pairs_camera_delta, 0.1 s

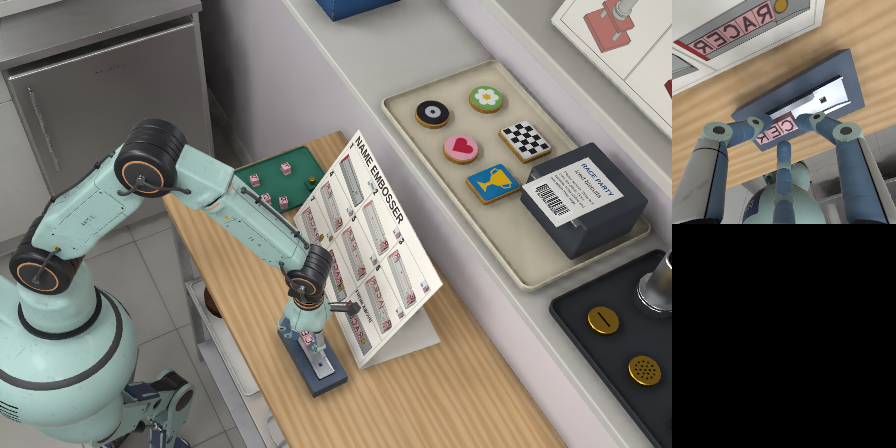R -59 231 1654, -4 59 81, -51 68 -52, 32, tips 0 -24 146, 21 12 146, -21 12 147. Base. Camera 1544, 5 -59 -81

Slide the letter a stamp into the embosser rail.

position x=-3 y=-19 z=-6 rotation rx=+0.1 ry=-1.8 rz=-2.4 grip=+1 thumb thumb_x=+0 thumb_y=+0 thumb_z=+0 index index_x=+0 index_y=+0 index_z=+0 middle middle_x=+0 middle_y=+1 middle_z=+0
